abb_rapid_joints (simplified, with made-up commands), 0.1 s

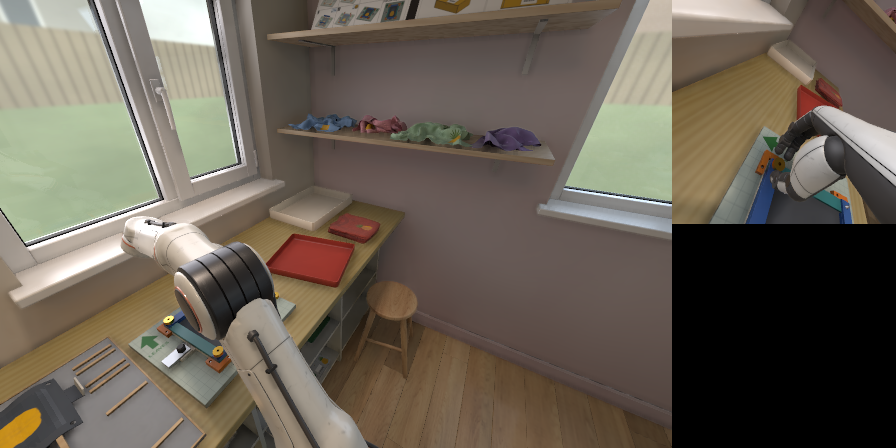R joints -6 35 72 -63 83 69, 755 -49 870, 1 1 -100, 28 -96 0, 29, tips 21 41 176, 34 92 178, 9 92 177, -14 57 94, -30 55 85. Torso joints 359. Base. Camera 9 95 1452, 64 -59 -49, -68 -73 0
MoveAbsJ [-6.4,35.0,72.4,-62.6,82.8,69.3], v10, fine, tool0;
g_MoveTo 29.5;
Set_thumb [21.2,41.1,176.4];
Set_index [33.7,91.9,177.8];
Set_middle [9.1,91.8,177.5];
Set_ring [-13.9,57.2,93.9];
Set_little [-30.2,55.3,84.5];
Set_torso [359.2];
Set_base [0.0,0.0,0.0];

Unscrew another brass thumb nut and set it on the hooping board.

MoveAbsJ [-7.3,44.0,57.9,-69.6,104.0,71.4], v600, fine, tool0;
g_MoveTo 29.1;
Set_thumb [20.9,41.7,176.4];
Set_index [33.7,91.2,177.8];
Set_ring [-14.0,57.3,93.8];
Set_little [-29.6,55.1,85.0];
Set_base [-0.1,0.1,0.0];
